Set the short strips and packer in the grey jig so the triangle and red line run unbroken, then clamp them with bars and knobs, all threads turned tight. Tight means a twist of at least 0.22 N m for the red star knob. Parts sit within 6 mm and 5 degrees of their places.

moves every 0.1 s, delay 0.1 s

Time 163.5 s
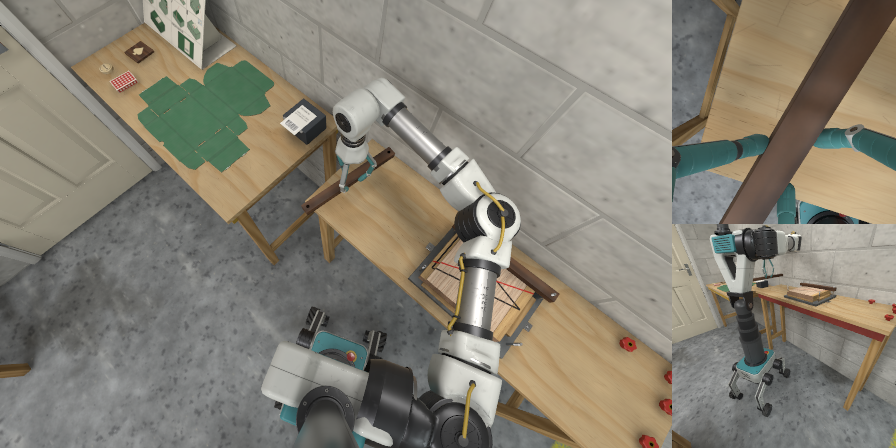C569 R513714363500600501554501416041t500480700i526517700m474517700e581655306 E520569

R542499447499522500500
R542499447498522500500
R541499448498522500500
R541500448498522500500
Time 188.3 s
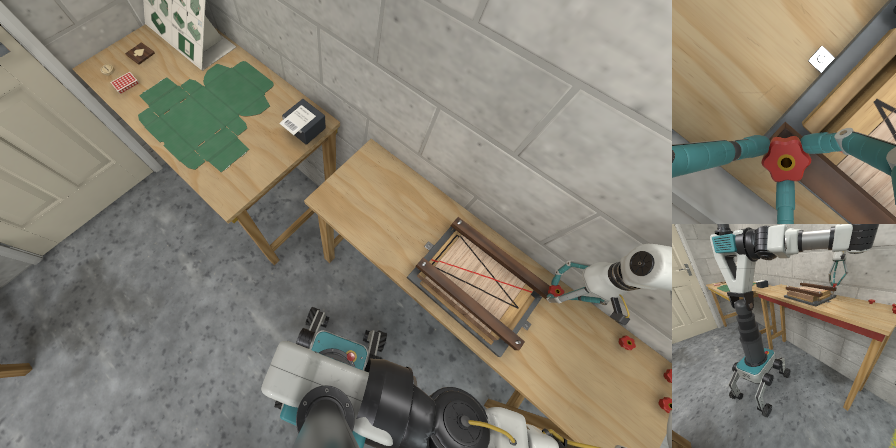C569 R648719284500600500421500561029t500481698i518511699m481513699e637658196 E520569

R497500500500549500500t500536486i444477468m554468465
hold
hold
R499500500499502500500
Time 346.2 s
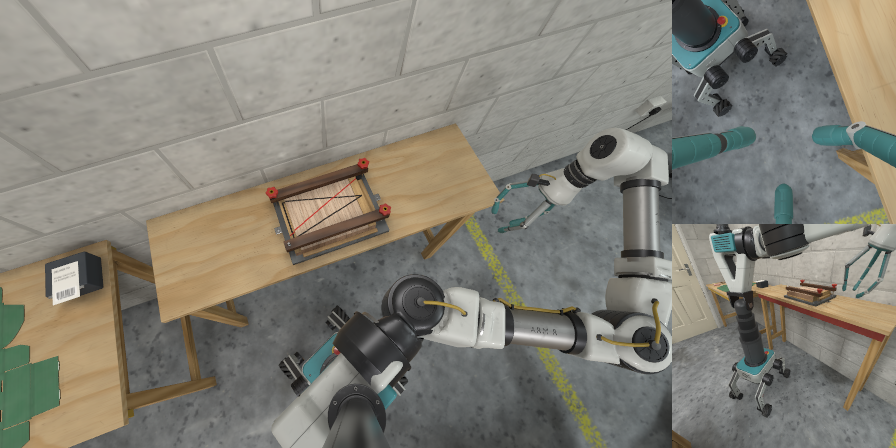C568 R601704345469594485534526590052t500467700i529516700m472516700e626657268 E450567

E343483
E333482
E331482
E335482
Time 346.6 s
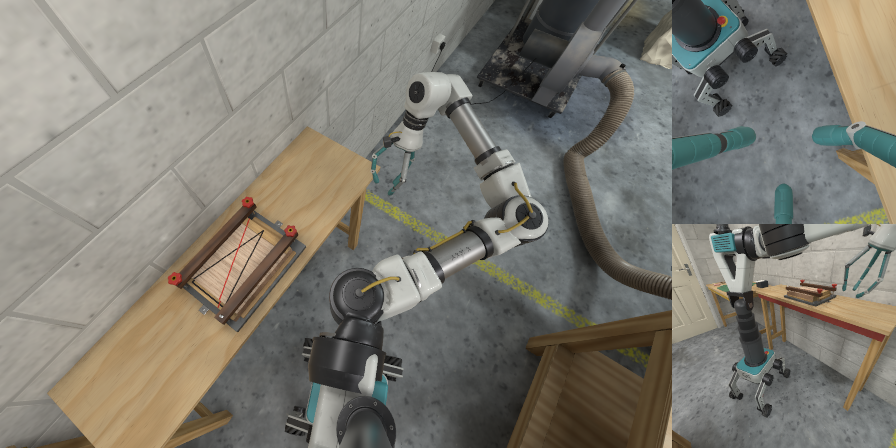C564 R525705382483594470479526594052t500467700i529516700m472516700e587658331 E416563

E346484
E364485
E388488
E416491
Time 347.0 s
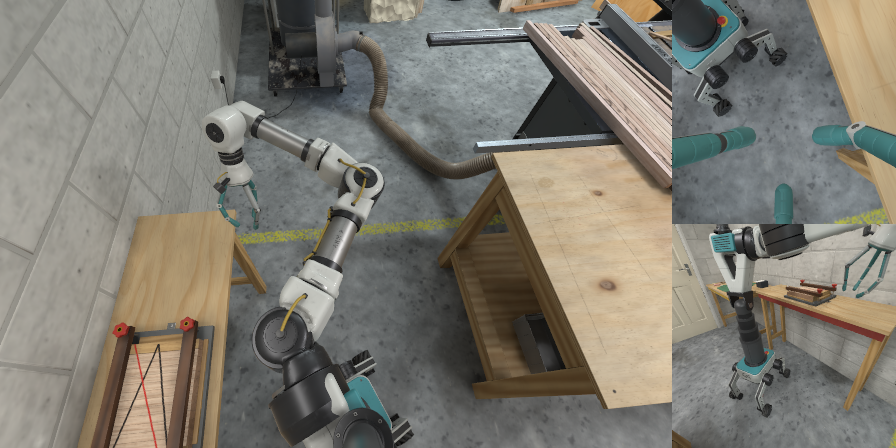C560 R426706364505594466424526560052t500467700i529516700m472516700e506659364 E377559

E447494
hold
hold
hold
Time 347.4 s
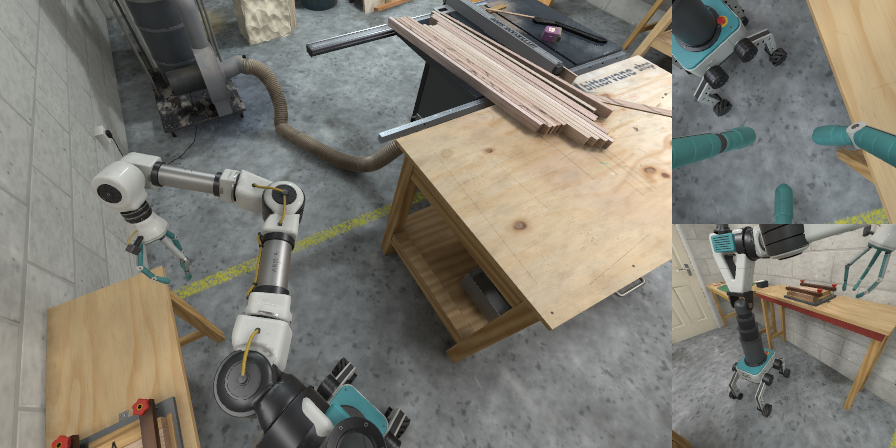C558 R391706337515594469410526535052t500467700i529516700m472516700e467660360 E360557

hold
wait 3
E508501
E525503
E550505
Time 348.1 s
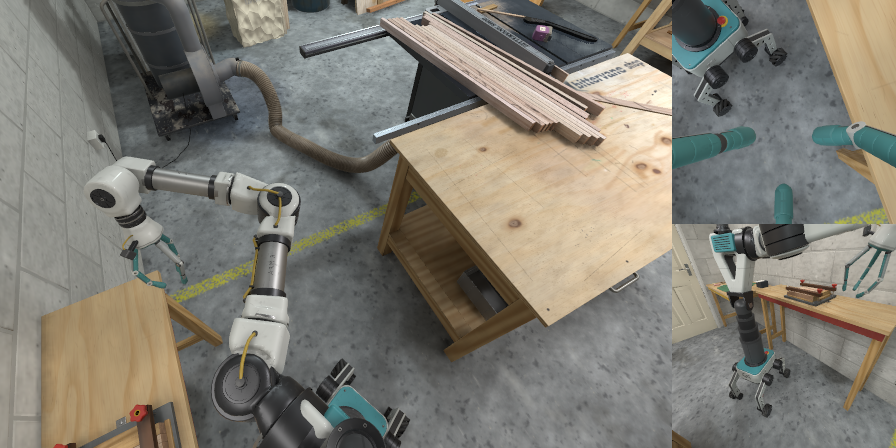C558 R391706336515594469410526535052t500467700i529516700m472516700e467660360 E360557

E578508
E606510
E629513
E649515
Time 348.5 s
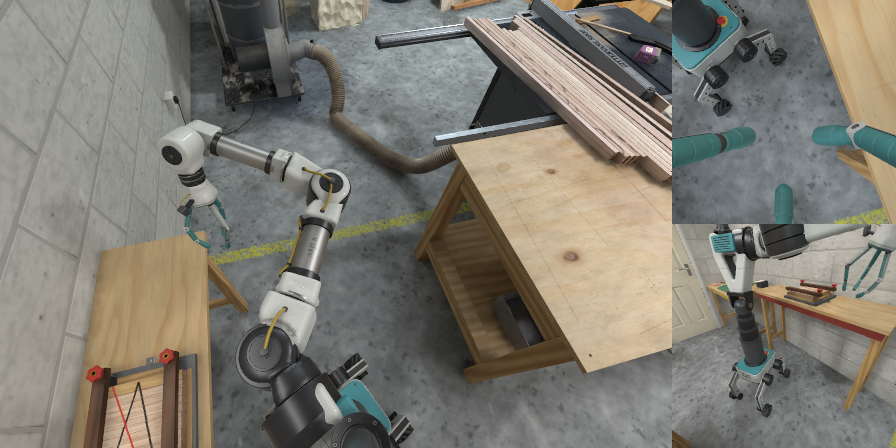C560 R424706363506594466423526559052t500467700i529516700m472516700e504659364 E376559

E662516
E671517
E673517
E669516
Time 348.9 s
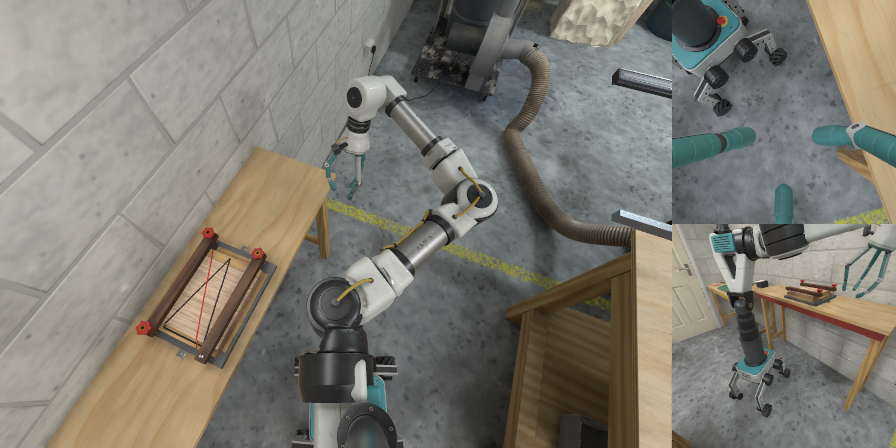C564 R535705380481594472486526596052t500467700i529516700m472516700e594658325 E420563

E659515
E643514
E622512
E597510
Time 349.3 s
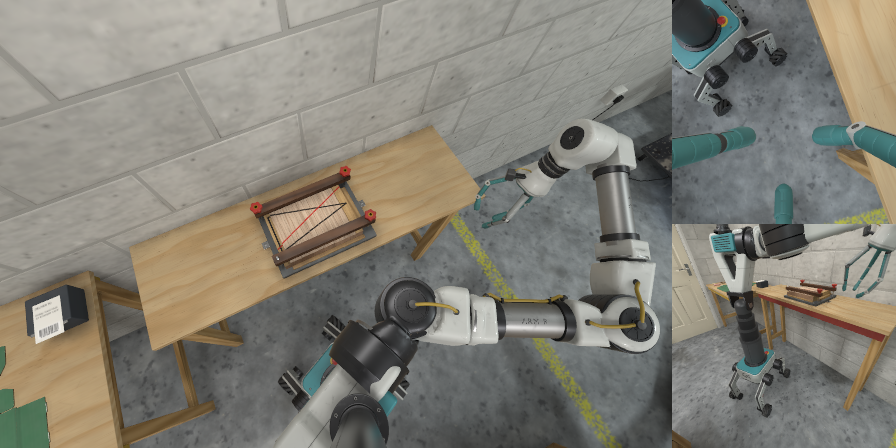C567 R612704334468594488543526587052t500467700i529516700m472516700e628657256 E455567

E568507
E539504
hold
hold
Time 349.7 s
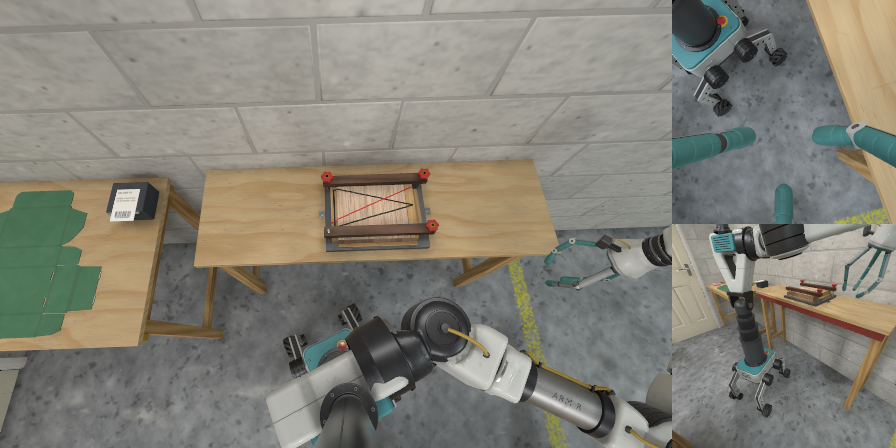C569 R639703290466594500570526567052t500467700i529516700m472516700e627657210 E475569

hold
hold
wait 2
B499500500
B493503500
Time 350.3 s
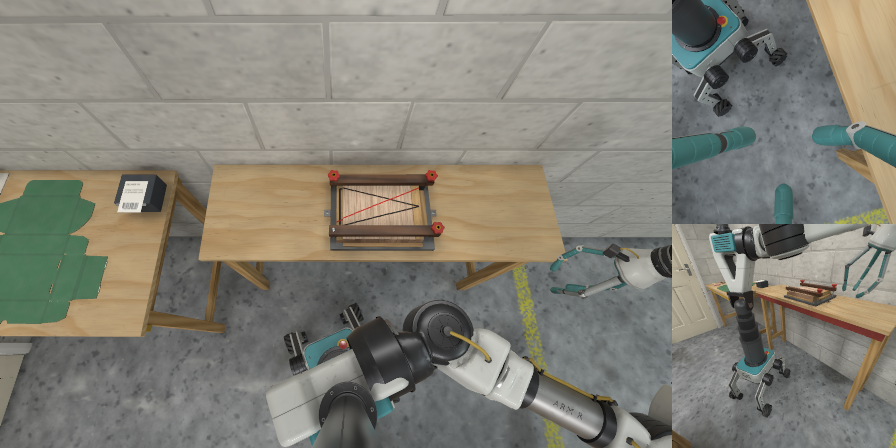C569 R640703287466594500571526565052t500467700i529516700m472516700e627657207 E477569

B481508500
B468514500
B457519501
B450523501
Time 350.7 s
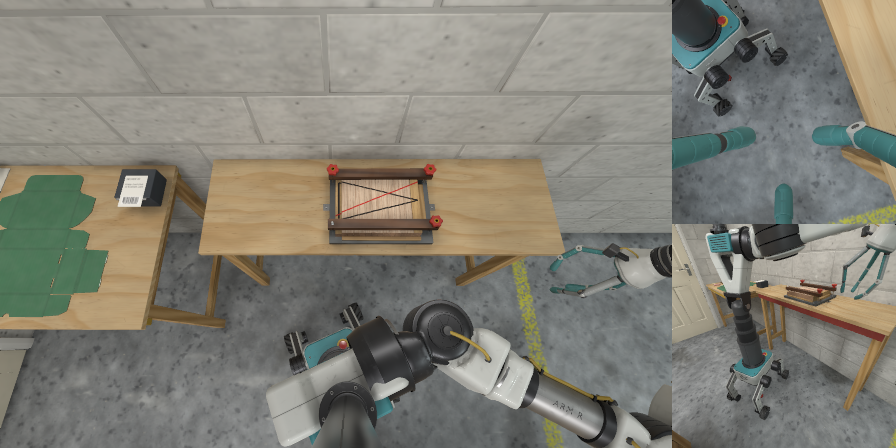C570 R639704286466594500571526565052t500467700i529516700m472516700e625656206 E477569

B445524500
B443524500
B445523501
B450521500
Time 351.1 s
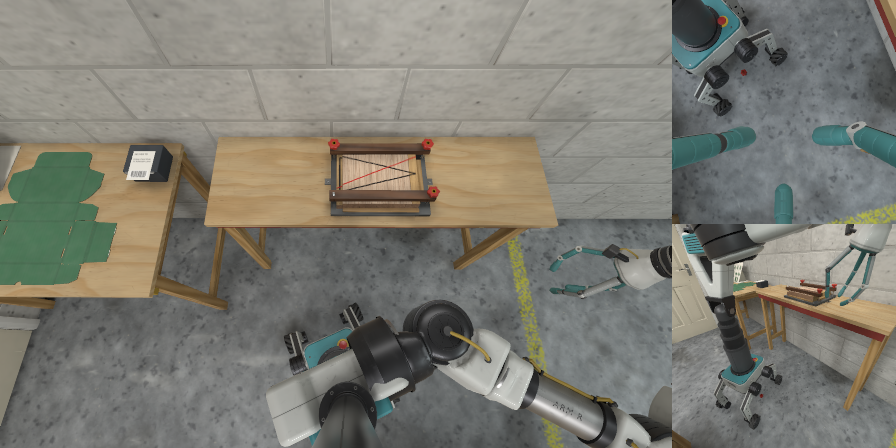C569 R639703286466594500572526565052t500467700i529516700m472516700e626656207 E477569

B458517500
B468513500
B480508500
hold
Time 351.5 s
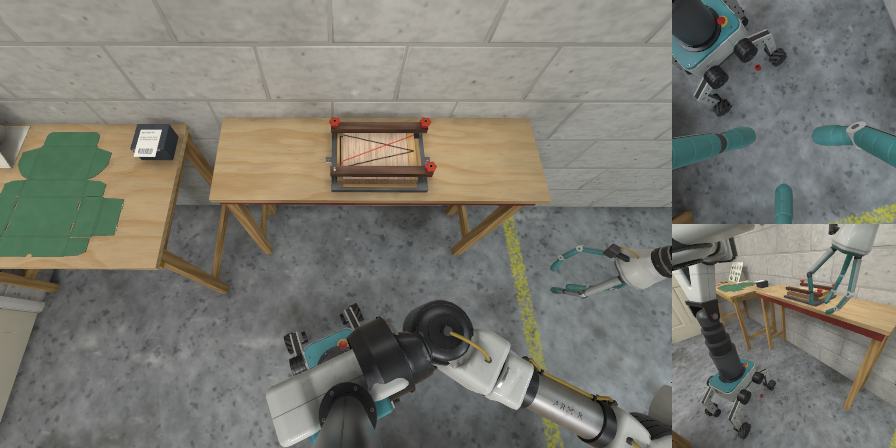C569 R640703288466594501572526565052t500467700i529516700m472516700e628657209 E477569

hold
B500500500
E506500
E521499
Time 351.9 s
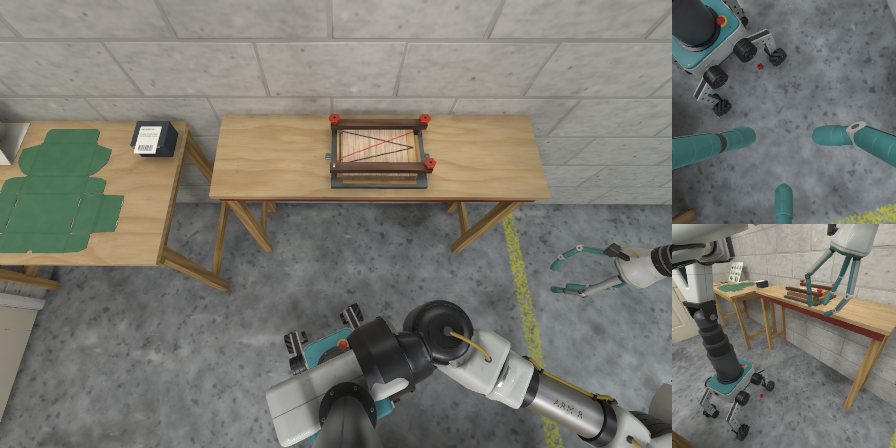C570 R641704287466594500571526565052t500467700i529516700m472516700e628657208 E477569

E544498
E570497
E596496
E620495
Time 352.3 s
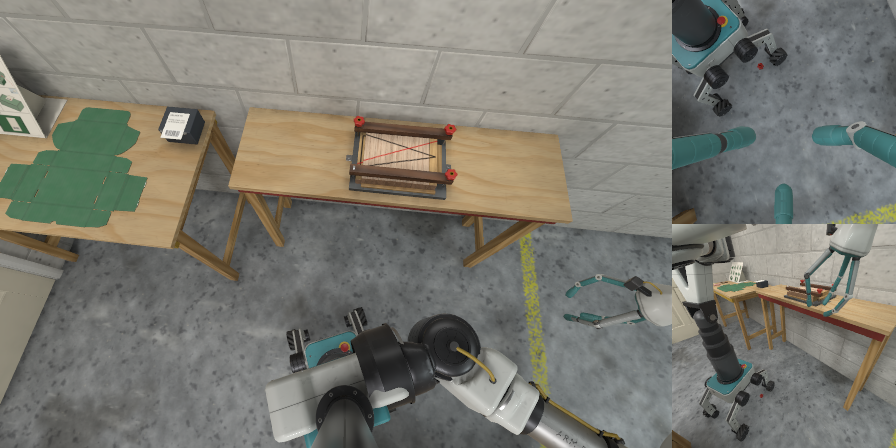C569 R647703257467594507583526549052t500467700i529516700m472516700e618657182 E488568

E641494
E657493
E669492
E675492
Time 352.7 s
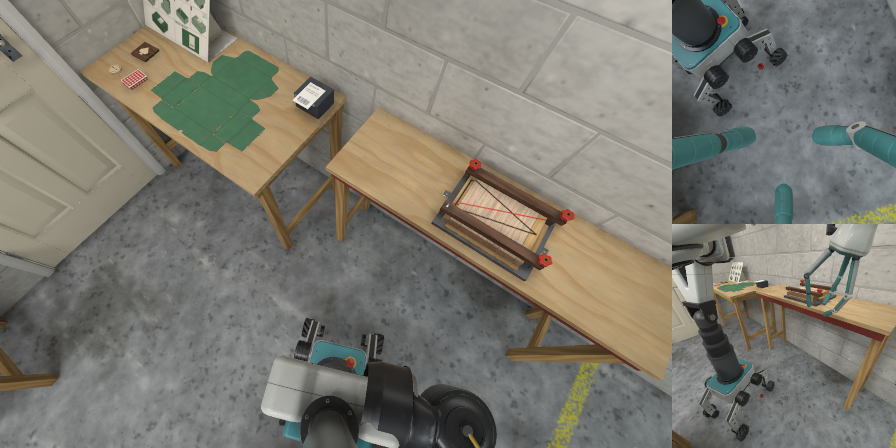C567 R633704169477594525596526493052t500467700i529516700m472516700e566657123 E523567

E677492
E674493
E666493
E653493
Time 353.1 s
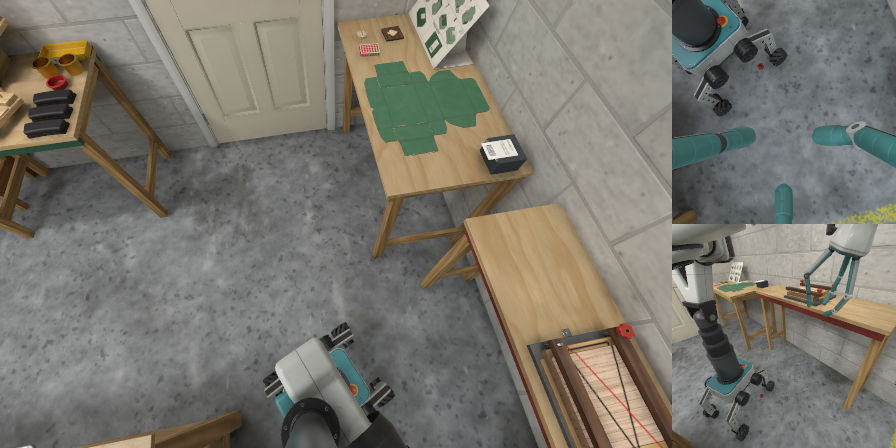C565 R563704099497594534571526435052t500467700i529516700m472516700e482658105 E561565

E635494
E613495
E588496
E560497
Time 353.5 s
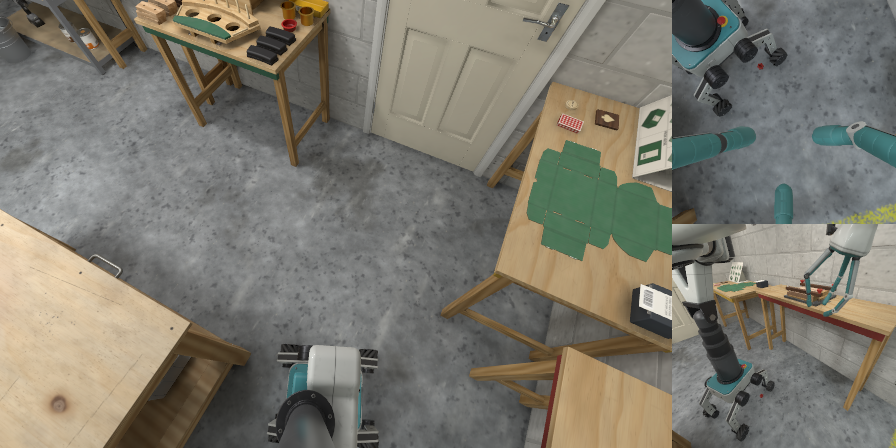C564 R472705087518594529520526406052t500467700i529516700m472516700e410658138 E597564

E534499
hold
hold
hold
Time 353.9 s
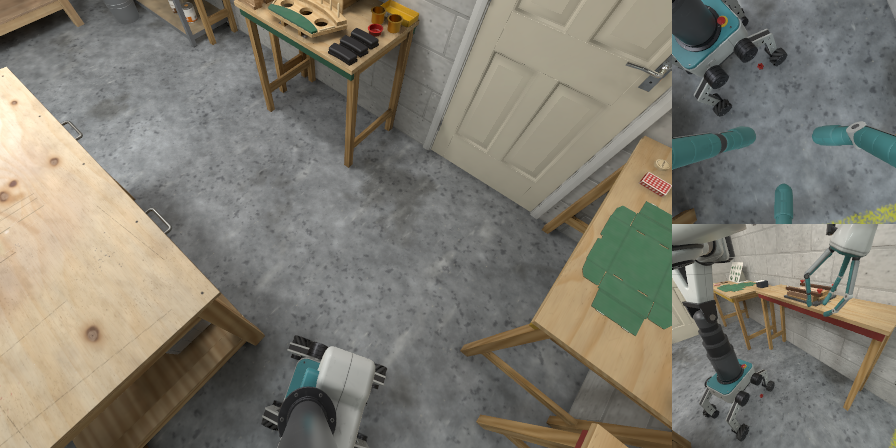C563 R442705096523594525500526403052t500467700i529516700m472516700e392658159 E609563

hold
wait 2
E497500
E487500
E468501
